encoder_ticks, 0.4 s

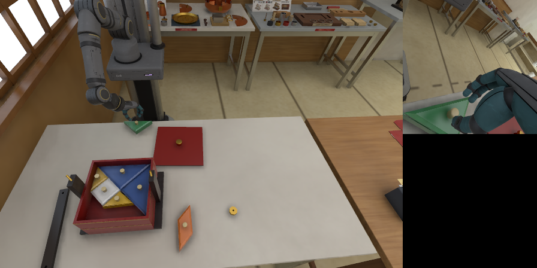R joints 11 50 12 85 21 70 -138, 453 59 76, -1 0 -100, -57 82 0, 33, tips 13 17 104, 20 62 105, 5 62 105. Torso joints 592. Base. Camera 1136 280 754, -63 9 -77, 10 99 4
2177,2617,2183,3021,2291,2845,478,33,13,17,104,20,62,105,5,62,105,592,0,0,2048

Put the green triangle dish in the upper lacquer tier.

2169,2632,2185,3009,2282,2843,470,33,13,17,104,20,62,105,5,62,105,592,0,0,2048
